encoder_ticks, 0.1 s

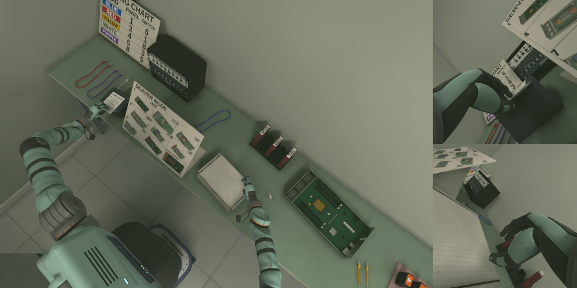R joints 60 49 -79 79 4 7 67, 580 -100 990, 34 41 -85, 54 65 53, 36, tips 13 15 104, 17 63 105, 4 64 105. L joints 17 80 -76 60 75 62 0, 401 674 941, 72 14 -68, -67 -13 -73, 6, tips 12 -31 105, 18 -50 105, 3 -49 106. Torso joints 369. Base. Camera 197 -113 2149, 35 19 -92, 67 -73 10
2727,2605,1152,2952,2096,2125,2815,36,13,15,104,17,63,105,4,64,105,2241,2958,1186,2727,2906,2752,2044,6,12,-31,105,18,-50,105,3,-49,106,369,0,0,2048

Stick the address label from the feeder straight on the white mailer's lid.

2728,2604,1151,2951,2096,2125,2816,36,13,15,104,17,63,105,4,64,105,2243,2956,1183,2719,2895,2753,2055,3,13,-32,105,18,-46,105,3,-48,105,369,0,0,2048
